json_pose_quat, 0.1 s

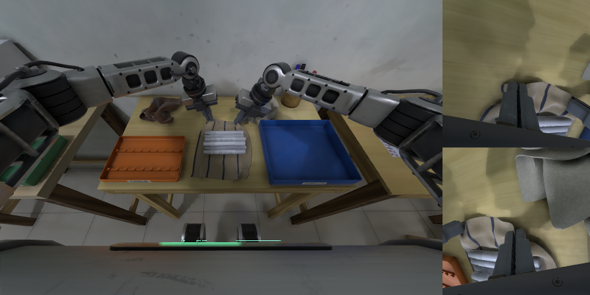R 511 -66 26, 4 43 -90, 0 -90 -43, 2. L 531 46 28, 3 -25 -97, 0 -97 26, 2. Base. Head 0 56. Camera 111 0 442, 56 0 -83, 0 -100 0
{"right": {"position": [0.511, -0.066, 0.026], "rotation": [0.219, -0.976, 0.006, -0.019], "gripper": 0.002}, "left": {"position": [0.531, 0.046, 0.028], "rotation": [0.129, 0.992, 0.002, 0.017], "gripper": 0.002}, "base": [0.000, 0.000, 0.000], "head": [-0.001, 0.980]}

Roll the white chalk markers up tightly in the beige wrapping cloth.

{"right": {"position": [0.507, -0.065, 0.031], "rotation": [0.190, -0.981, 0.009, -0.034], "gripper": 0.005}, "left": {"position": [0.526, 0.045, 0.034], "rotation": [0.169, 0.985, 0.005, 0.029], "gripper": 0.003}, "head": [-0.003, 0.978]}
